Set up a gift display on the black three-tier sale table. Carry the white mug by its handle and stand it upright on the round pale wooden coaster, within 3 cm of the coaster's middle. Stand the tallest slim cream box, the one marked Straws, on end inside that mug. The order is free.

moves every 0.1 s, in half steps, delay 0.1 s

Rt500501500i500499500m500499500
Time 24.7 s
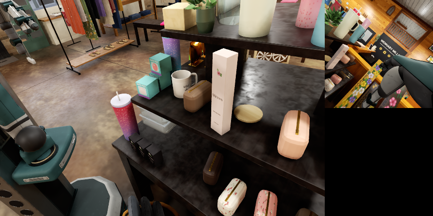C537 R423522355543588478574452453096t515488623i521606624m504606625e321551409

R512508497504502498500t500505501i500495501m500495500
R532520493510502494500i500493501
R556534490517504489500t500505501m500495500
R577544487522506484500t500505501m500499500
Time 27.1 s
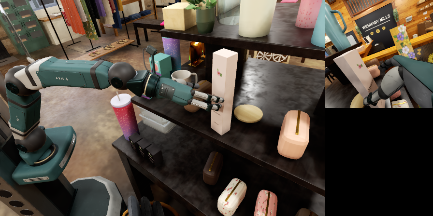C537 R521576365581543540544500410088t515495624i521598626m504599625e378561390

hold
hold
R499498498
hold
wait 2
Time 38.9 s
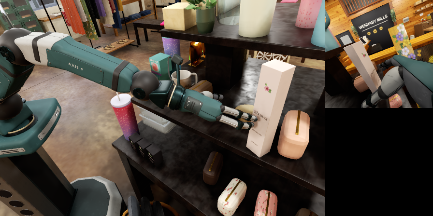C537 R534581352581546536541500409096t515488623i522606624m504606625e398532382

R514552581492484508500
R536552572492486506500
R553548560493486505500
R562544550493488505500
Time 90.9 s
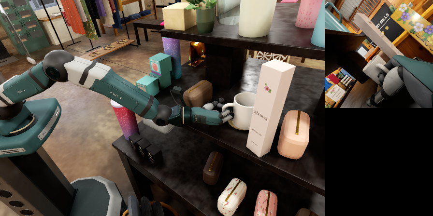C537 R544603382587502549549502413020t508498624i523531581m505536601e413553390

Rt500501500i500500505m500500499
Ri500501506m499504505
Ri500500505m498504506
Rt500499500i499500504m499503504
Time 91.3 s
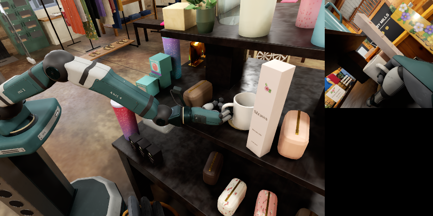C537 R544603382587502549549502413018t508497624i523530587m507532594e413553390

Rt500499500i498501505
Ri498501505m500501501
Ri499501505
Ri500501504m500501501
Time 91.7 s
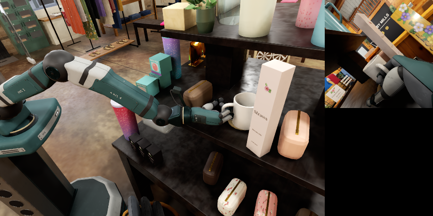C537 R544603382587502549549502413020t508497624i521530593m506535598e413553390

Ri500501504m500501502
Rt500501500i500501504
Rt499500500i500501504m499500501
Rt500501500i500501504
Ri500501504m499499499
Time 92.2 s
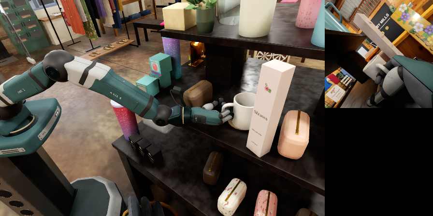C537 R544603382587502549549502413021t507497624i521532602m505535599e413553390

Ri499501504m500499498
Ri499501504m501499498
Rt500499500i500502504m501500499
R501500502t500499500
Rm500501501
hold
Rm500501502
hold
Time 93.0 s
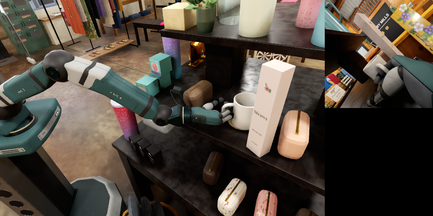C537 R544603382587502549549502413023t508497624i521535608m506535599e413553390

hold
R498500494
R494500492m500500499
R491498489501502502500
R492498490i499501501
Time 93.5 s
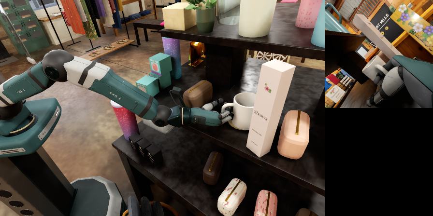C537 R543603381587502549549502413023t508497624i521535608m506535599e413553390

hold
Ri500502502
Ri500502501
Ri500501500
Ri500503504m500505507
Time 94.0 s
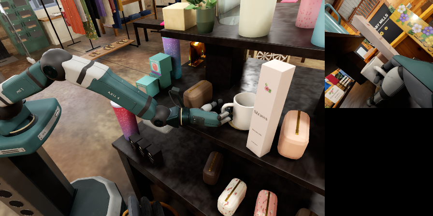C537 R542603380587503548548502413024t508497624i520537610m506535598e412552390

hold
Rm500504507
Ri500503504m499502505
Rm499501504
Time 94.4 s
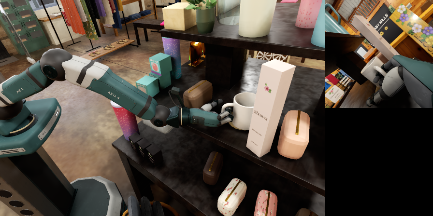C537 R542603380587503548548502413028t508497624i520540614m506540606e412552390

Ri500503503m500501504
Rm500502504
Rm500502504
hold
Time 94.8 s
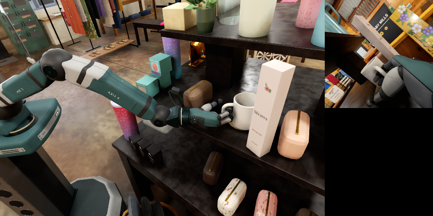C537 R542603380587503548548502413030t508497624i520543618m505542612e412552390

Rm500501502
Rm500501502
Rm500501503
hold
R499498498m500501501
R496498495499500498500m500501499
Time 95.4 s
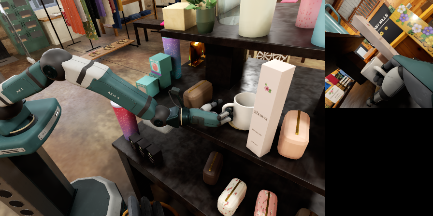C537 R542603380587503548548502412031t508497624i520543618m505543616e412551390

R492500492499502498500m500501498
R494500490m500501498
R495500487m500500499
R498500486500502500500m500499500
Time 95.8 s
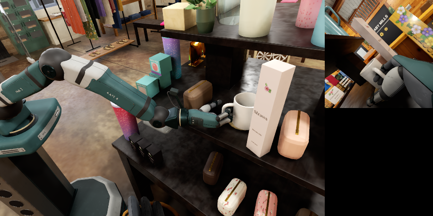C537 R541602378588502548548502412031t508497624i520543618m505544614e412551389

R502500484500502500500
R503500481500502500500
R500502480500502500500
R498500479500502500500
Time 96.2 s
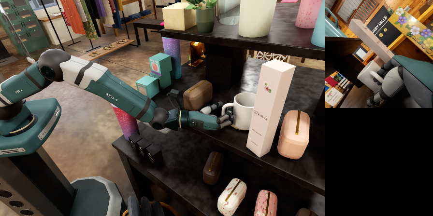C537 R541602375589502547546502411031t508497624i520543618m505543614e412551388

R493500479500504500500
R485498480
R480500482500504500500
R476500484
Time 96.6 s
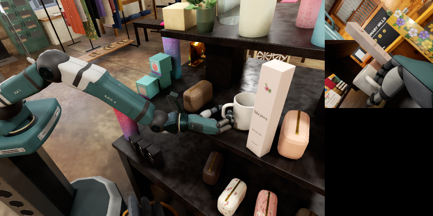C537 R540602370590502544544502410031t508497624i520543618m505543614e411551386

R474500485
R477498486500502500500
R483500490500502500500
R491500495
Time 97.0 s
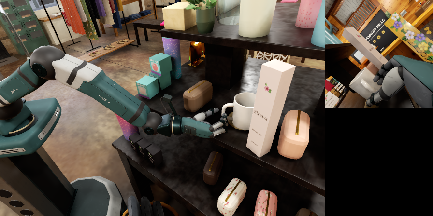C537 R535602367591502542542502409031t508497624i520543618m505543614e409547385

hold
hold
R499498498t501503500i501503501m500503502
R496484486496502506500t507504500i501543508m499540512
R494470470492504512500t507499500i501546508m499548512
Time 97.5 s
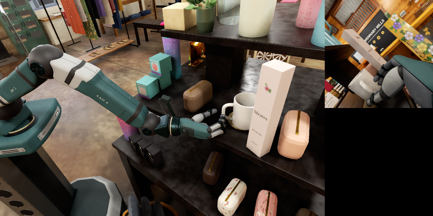C537 R534602366591502542542502409031t508497624i520543618m505543614e409546385

R498456458492506516500m499539507
R504450453491506519500i500519499m500519500
R513448453489504520500m500509499
R518448454491504521500
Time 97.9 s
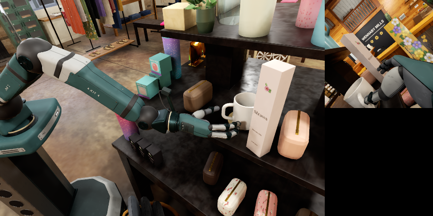C537 R533596360591512539539501408076t515498624i521589626m504590626e404540383

R519450453491504521500
R522448454491502521500
R525450455491502519500
R525454455492502518500
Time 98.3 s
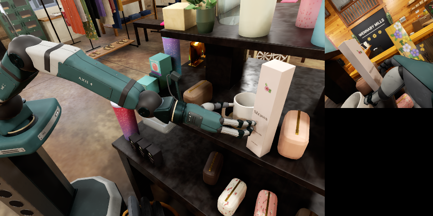C537 R538585349589530535537500407084t515497624i522596626m504596625e402538380

R520464464494500516500
R513474473496500510500
R506484484
hold
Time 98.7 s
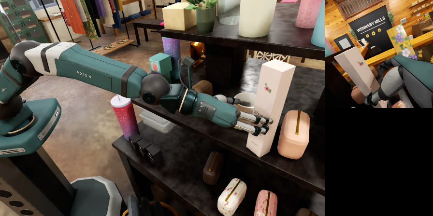C537 R542578342585541533537500407084t515497624i522596626m504596625e404541378

R499500498500500500500
hold
hold
R512506504t500504501i499498500m500499500
R525512509500498500500t500514501i499492501m500496500
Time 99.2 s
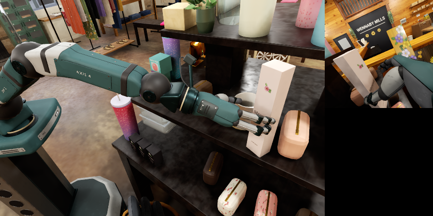C537 R542576341585542533536500407084t515497624i522596626m504596625e404541378

R533518512t500505501i500498501m500499500
R531518513500496500500t501513500i500492501m500495500
R532516515t500500499i500500499m500498500
R532514515t500508500i500495500m500496500
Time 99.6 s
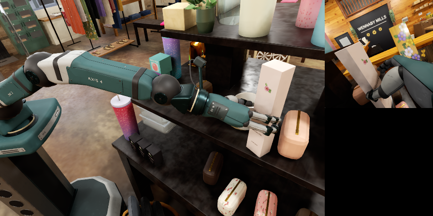C537 R549580344584542535538500408066t515509625i521589627m504592625e408549378

R529514512500498500500t500491499i500504499m500501500
R521512509
R510506504
R503502501499500498500
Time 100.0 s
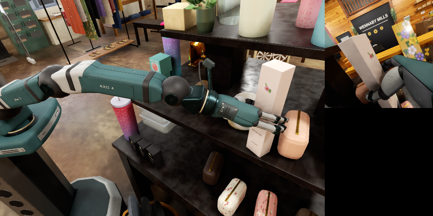C537 R554583346583542536540500408074t515503624i521591626m504592625e413560378

R500498500t500499500
hold
hold
hold
Rt500506500i500495500m500495500
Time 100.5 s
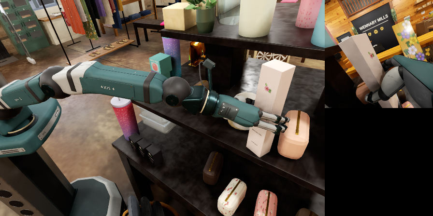C537 R555583346583542536540499408076t515501624i521592625m504592625e413560378

hold
Rt500506500i500495500m500495500
R500500500t500505500i500495500m500495500
Rt500505500i500495500m500495500
Rt500505500i500495500m500495500
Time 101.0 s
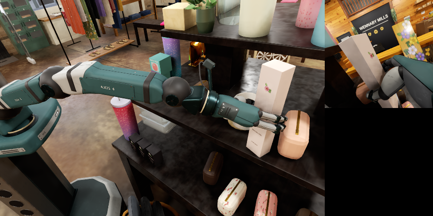C537 R555583346583542536540499408063t515508624i521586625m504586625e413560378

Rt500505500i500495500m500495500
Rt500504500i500495500m500495500
Rt500504500i500495500m500495500
Rt500504500i500495500m500495500
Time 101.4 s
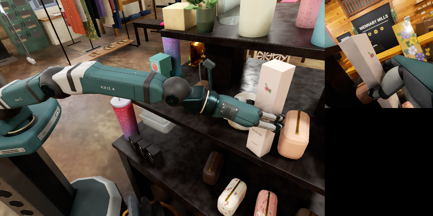C537 R555583346583542536540499408051t516514624i521579625m504580626e413560378

Rt500499500i500495500m500495500
Rt500503500i500498500m500499500
Rt500510499i500496499m500498499
Rt501517498i500493499m500497499
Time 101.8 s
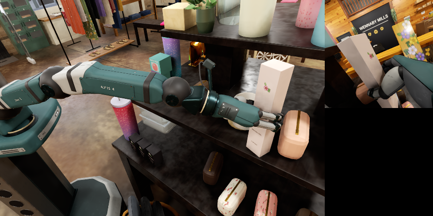C537 R555583346583542536540499408047t515514624i521576626m504576626e413560378

Rt501517497i500491498m500495498
Rt501517497i500489498m500493498
R500500500
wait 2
R498480501
R496456500
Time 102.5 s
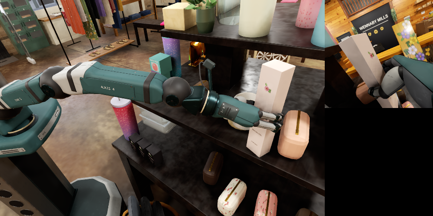C537 R555583346583542536540499408044t516517624i521576625m504576625e413561378

R493434503
R492424506501500497500
R493418509505500496500
R491418515506500493500
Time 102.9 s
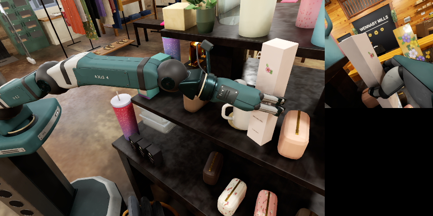C537 R553571347584541536540500408044t515517624i521575625m504576625e412557378

R491428525507500491500
R490438539507498491500
R490458550509496490500
R489476557509496490500
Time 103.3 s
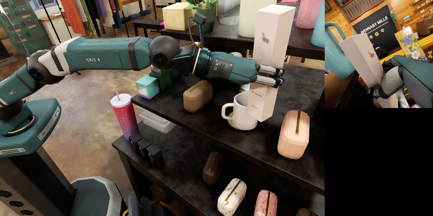C537 R552554353586534539540502408044t515517624i521575625m504576625e409549381

R488492559508496492500
R489502557508494492500
R491506545507496495500
R493506535505496496500
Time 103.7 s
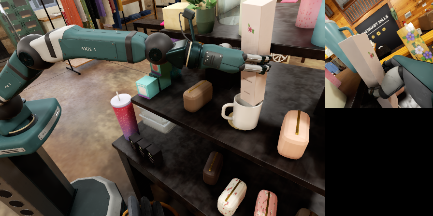C537 R549553365587526543543505410044t515517624i521575625m504576625e404539386

R496502521
hold
hold
hold
